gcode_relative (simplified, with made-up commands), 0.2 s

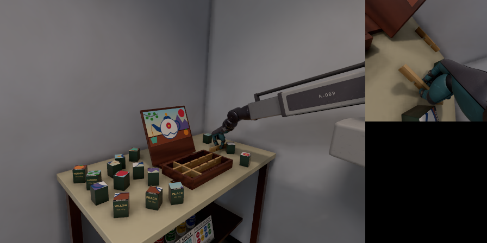R 709 163 11, 6 -19 -98, 94 33 -1, 7, tips 15 35 122, 24 57 122, 6 57 123, -9 32 78, -18 32 70. Base. Camera -200 778 390, 90 -38 -22, -38 -92 4

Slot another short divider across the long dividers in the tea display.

G91 G1 X0.0 Y0.0 Z0.0 A0.0 B0.0 C0.0 S0.0
M100 (thumb) 0.0 -1.1 -0.4
M100 (middle) 0.0 1.2 -0.2
